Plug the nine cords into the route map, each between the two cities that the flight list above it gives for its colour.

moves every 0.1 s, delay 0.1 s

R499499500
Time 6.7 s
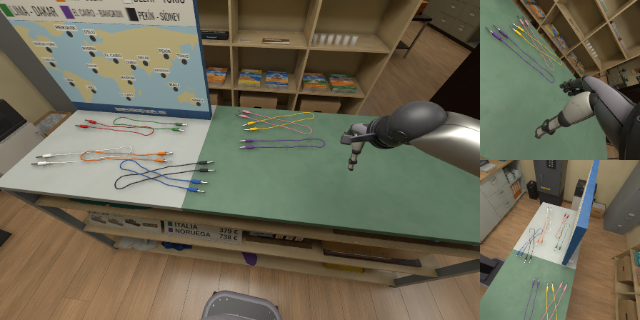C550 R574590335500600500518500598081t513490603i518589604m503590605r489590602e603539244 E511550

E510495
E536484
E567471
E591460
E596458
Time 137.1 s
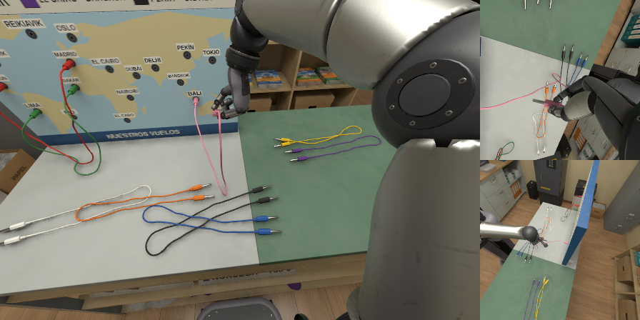C548 R490562346426564519548571448003t511528605i513551606m506537554r492536548e536514279 E494549

R497499499 B493558499
B493559499
B494554500
B495546500
B496533500
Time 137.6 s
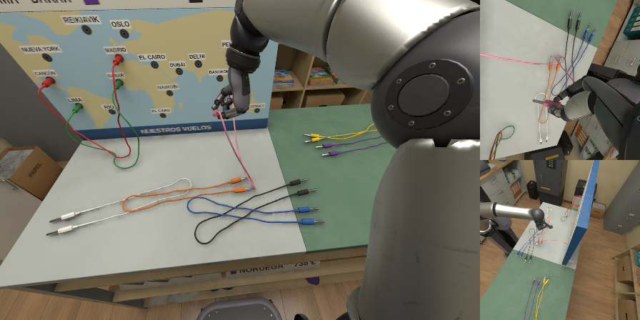C548 R491562346427565519549570448003t511528605i513551606m506537554r492536548e539514280 E494549

B498518500
hold
hold
hold
hold
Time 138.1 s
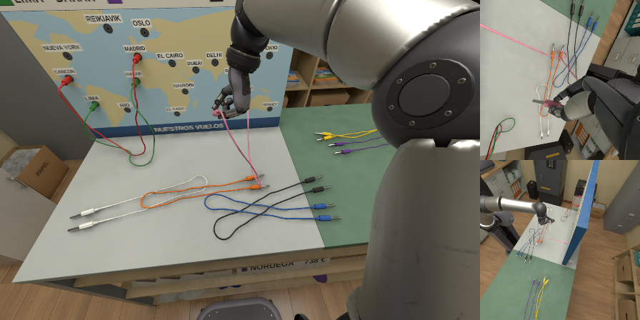C548 R491562346427565519549570448003t511528605i513551606m506537554r492536548e538514279 E494549

hold
hold
hold
R493503503503503503500
R485507508506506507500
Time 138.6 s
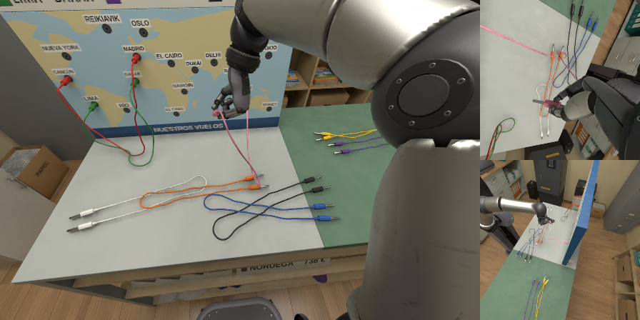C548 R491562346427565519549570448003t511528605i513551606m506537554r492536548e538514279 E494549

R471514516511511512500
R461520525515514516500
R453523531520517518500t502510497i502490496
R451524535524519518500t502511497i502488496
R453523537527519516500t502513496i502487495m500501499
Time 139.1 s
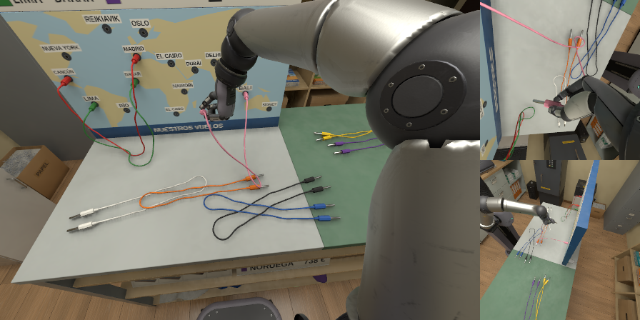C548 R480567353422549538530584454003t511528605i513550606m506537554r492536548e537514280 E494549

R458521538529518515500t503515495i502486495r500500499
R465518539528516512500t503516495i503484494
R473515539525514510500t503517494i503483493
R481512535519510507500t503517494
R488509530512506505500
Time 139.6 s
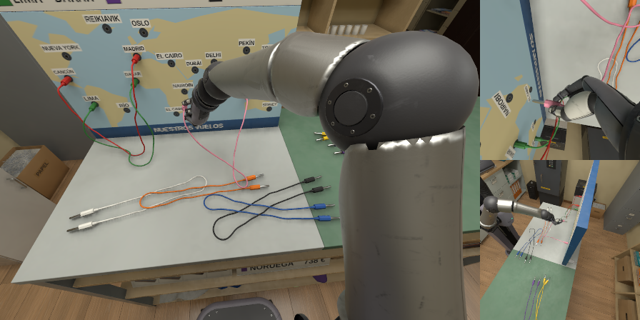C548 R464574370427515567505598483002t511529605i514550606m506538553r492536547e530518284 E494549

R493505520
Rt503515495i503485495
Rt503510497i502490497
Rt502508498i501491498
Ri500491497r500500501
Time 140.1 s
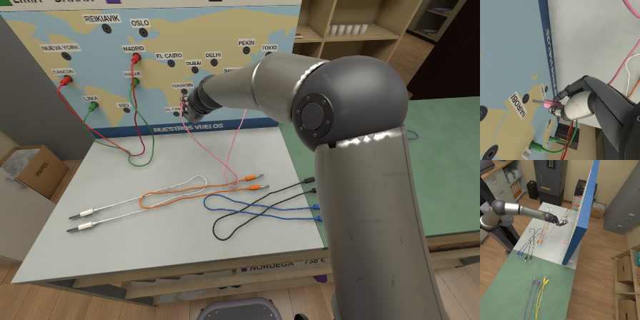C548 R461576378430505572500600493002t511529605i514550606m506538553r492536547e527523288 E494549

Rt502509498m500499501
hold
R500499500
R500499502
R500499505499501500500
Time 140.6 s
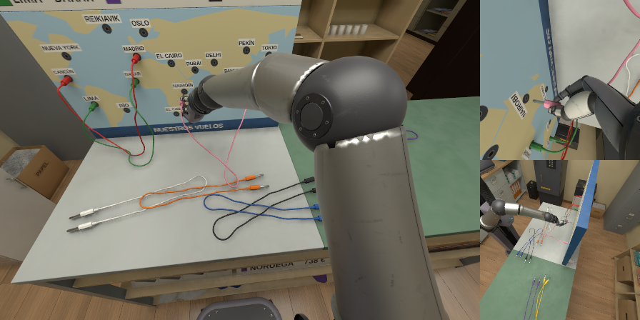C548 R461576378430505572500600493003t511528605i513550606m506537554r492536548e527523288 E494549

R500499507
R499499508
R499499508
R499499507
R499499506
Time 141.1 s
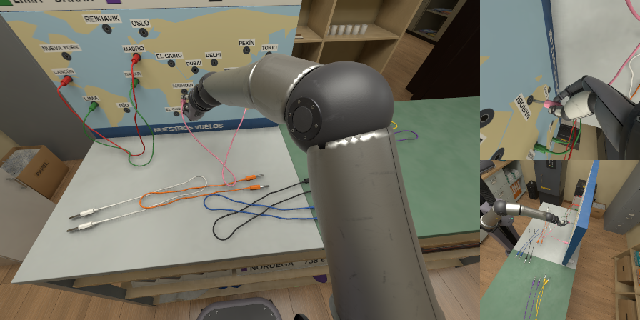C548 R461576381431506572500600492003t511528605i513550606m506537554r492536548e525525290 E494549

R499499505
R499499504
R499500504
hold
hold
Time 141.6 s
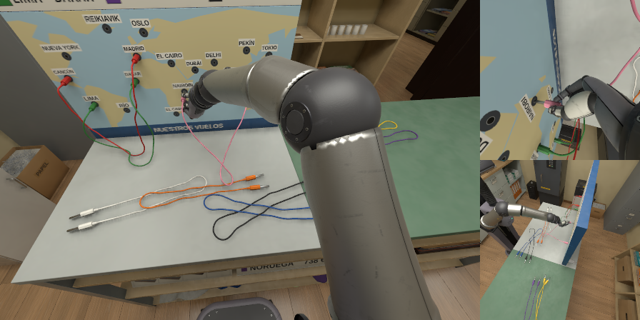C548 R461576383431506572500600492003t511528605i513550606m506537554r492536548e525526291 E494549

hold
R500499499
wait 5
R500499499
hold
hold
Rt502513496i502487496
R499498500m500501499
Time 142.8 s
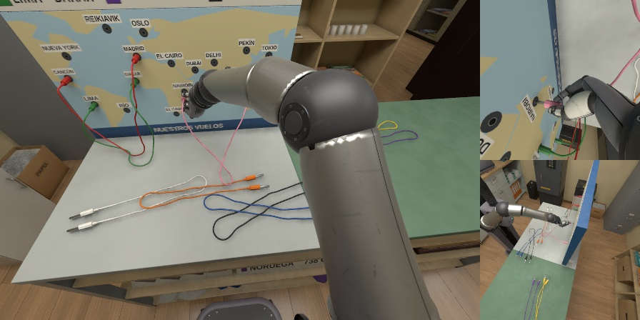C548 R461576383431506572500600492003t511528605i513550606m506537554r492536548e525527291 E494549

Rr500500499
R499499501t503514495i502486495
R499499503
R499499506
R499499507
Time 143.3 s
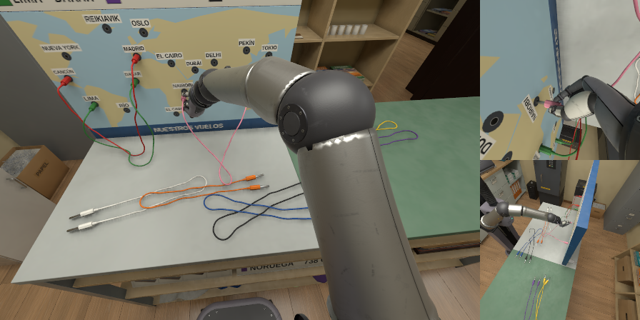C548 R461576384431506572500600492003t511529605i513550606m506538553r492536547e524527292 E494549

R499499507
R499499506500500500500t503516495i503484494
R499499505t504518494i504481493
Rt505520492i504479491
Rt505522491i501477489
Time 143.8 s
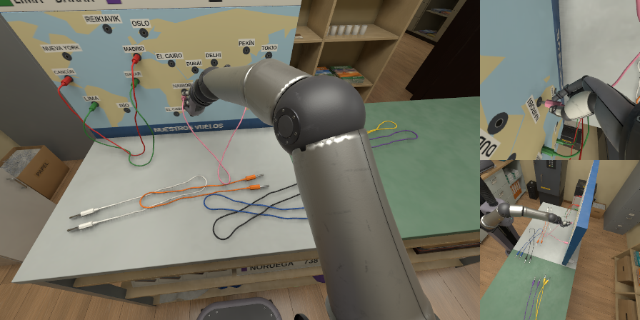C548 R461576386431506572500600492000t511534603i520543605m506538553r492536547e523529293 E494549

Rt503511495i497493496
Rt504505499i499498499m500499501r500500501
Rt505494502i499505503m500499510r500498509
Rt504491502i498510503m500499507r500498506
R499500499t505485501i498520502r500499505
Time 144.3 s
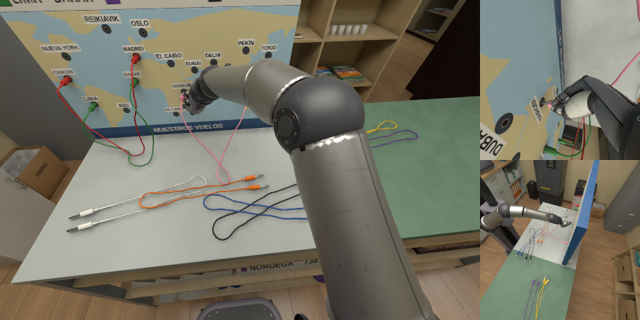C548 R461576387431505572500600492000t508533603i515539603m506536558r492534551e523529293 E494549

R500498500t504488501i498523502m500500503r500500503
Ri497525502
R498500499t500497500i497522502
R498500497i499504501
R498501494i501496501
